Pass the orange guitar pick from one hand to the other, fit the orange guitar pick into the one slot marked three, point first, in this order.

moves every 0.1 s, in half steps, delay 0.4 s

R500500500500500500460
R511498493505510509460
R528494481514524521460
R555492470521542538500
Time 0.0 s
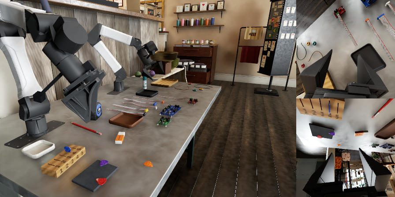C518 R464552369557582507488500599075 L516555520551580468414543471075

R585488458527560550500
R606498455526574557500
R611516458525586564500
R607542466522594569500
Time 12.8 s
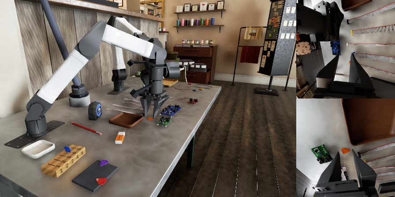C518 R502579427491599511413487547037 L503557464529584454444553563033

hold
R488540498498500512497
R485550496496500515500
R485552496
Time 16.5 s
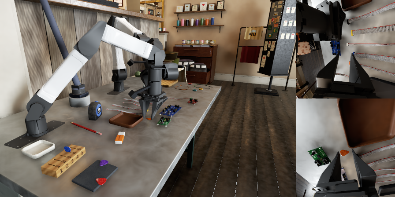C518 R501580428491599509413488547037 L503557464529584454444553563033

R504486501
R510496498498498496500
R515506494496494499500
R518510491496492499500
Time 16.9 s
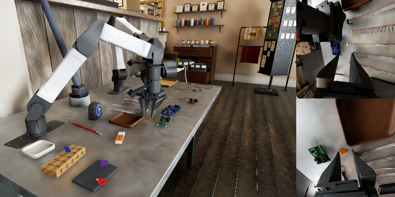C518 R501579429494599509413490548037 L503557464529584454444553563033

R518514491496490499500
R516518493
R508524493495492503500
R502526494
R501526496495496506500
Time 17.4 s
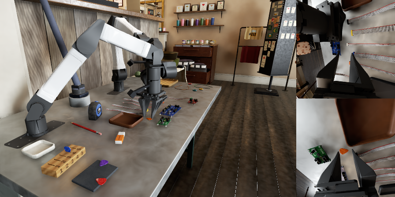C518 R501579429494599508413491548037 L503557464529584454444553563033

R501524496
hold
hold
R494536495495500509497
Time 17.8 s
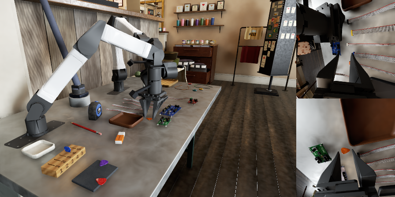C518 R502580428494600507411491546037 L503557464529584454444553563033

R488552493496500515500
R485554493496500515497
hold
R484554495496500515497
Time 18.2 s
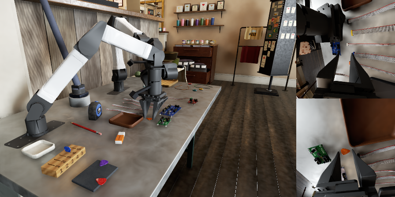C518 R502581428493600507411491545035 L503557464529584454444553563033

hold
R483554496497500516497
hold
hold
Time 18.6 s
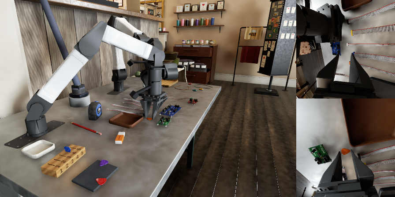C518 R502581428493600506411491545027 L503557464529584454444553563033

R493526497499500507500 L488500518504504495500
R501502498500500500500 L478500534508508491500
R504490498503500497500 L472500541509510489500
R506482499502500494500 L469500545509510489500
R508472499503500493500 L475502537508510491500
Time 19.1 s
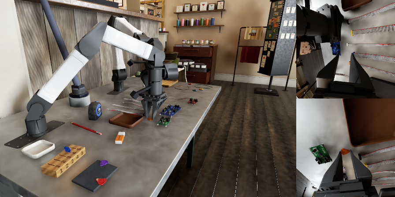C518 R502581428493600506411491545025 L503557464529584454444553563033

R510464500503502490500
R504470498500514497500
R500478497498532506500
R500480500495556509500 L492510514506502499500
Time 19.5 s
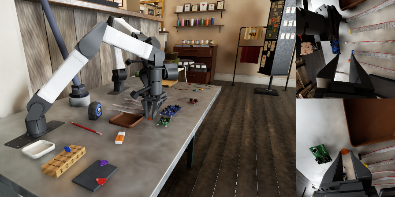C518 R503581427494600506411492545025 L501555467531583454448555565033

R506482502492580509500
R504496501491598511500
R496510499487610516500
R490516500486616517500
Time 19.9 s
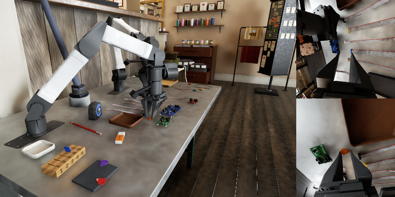C518 R502580428494600506413491549025 L500555468531583454450555566033

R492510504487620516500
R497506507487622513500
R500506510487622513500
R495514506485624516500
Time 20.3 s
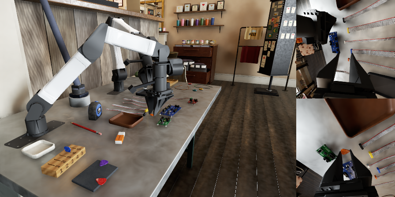C518 R505577428495600506435492575025 L500555468531583454450555567033

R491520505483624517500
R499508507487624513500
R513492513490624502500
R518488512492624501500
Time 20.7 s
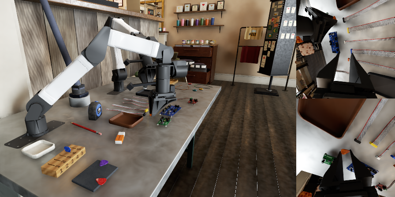C518 R505576429494600506476493597025 L500555468531583454450555567033

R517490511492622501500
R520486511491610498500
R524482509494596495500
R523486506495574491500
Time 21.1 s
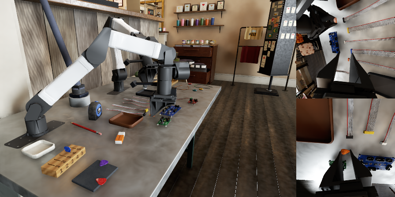C518 R505577430492600506524496597025 L500555468531583454450555567033

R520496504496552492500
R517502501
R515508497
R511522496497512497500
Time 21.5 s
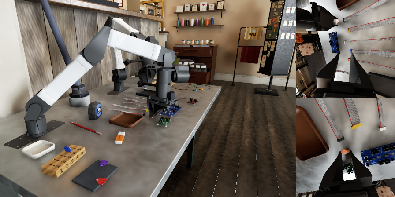C518 R505578432491599506563502578025 L500555468531583454450555567033

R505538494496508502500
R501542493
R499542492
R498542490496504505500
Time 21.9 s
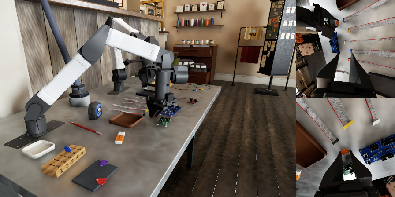C518 R506580433492599506574502567025 L500555468531583454450555567033

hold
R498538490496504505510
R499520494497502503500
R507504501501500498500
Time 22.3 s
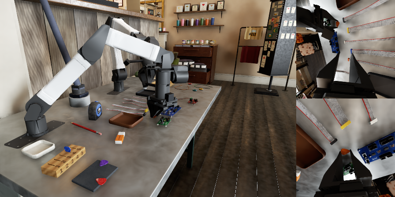C518 R507580433493600506575501566025 L500555468531583454450555567033

R509500502
hold
R508494499
R510486498498502499500
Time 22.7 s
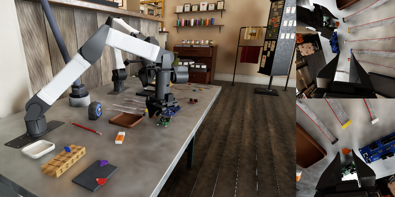C518 R506580433492599507575502566035 L500555468531583454450555567033

R510464500500500497500
R509436502501500496500
R497406495505504494500
R482380488508510491500
R473362476513514477500
R470340468520520459500 L495506506506500502500
R454336458524524448500 L508498481512500507500
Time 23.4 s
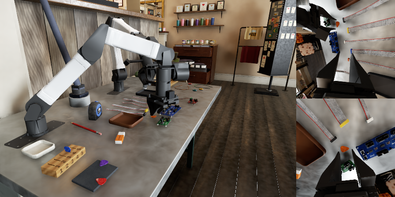C518 R508576433494600507575500566035 L500555468531583454450555567033

R443352456527524437500 L525490450520498514500
R432384460528524433500 L538486412531498522500
R421414464530522431500 L548482380537498527500
R413442468528520430500 L541498366545496531500
